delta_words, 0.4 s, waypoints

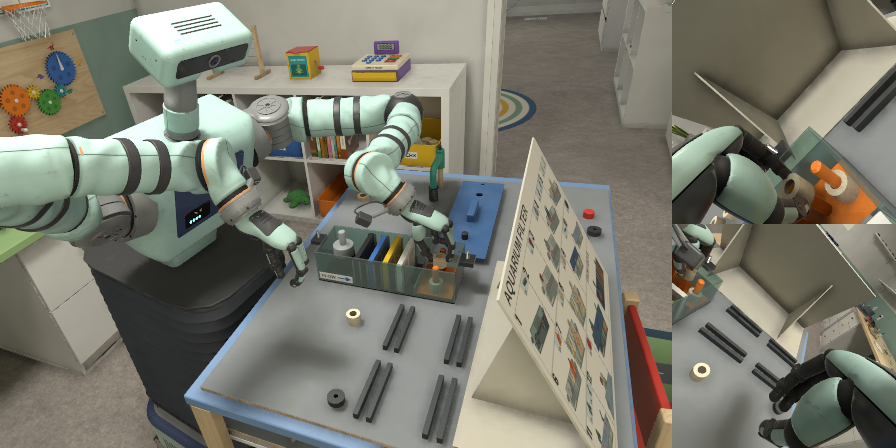R -125 444 586, 0 100 0, 84 0 -55, 17, tips 12 24 105, 20 54 105, 5 55 106. L 131 531 713, 17 98 -7, -91 19 38, 10, tips 13 -23 104, 13 -54 105, 6 -37 53. Base. Camera 1364, -6 52 85, 99 11 0

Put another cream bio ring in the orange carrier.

R right 0 open 1t500501500m500499500 L down 25 away 1 tipaway 0 close 10t501490497i501510497m500500500 B500500500
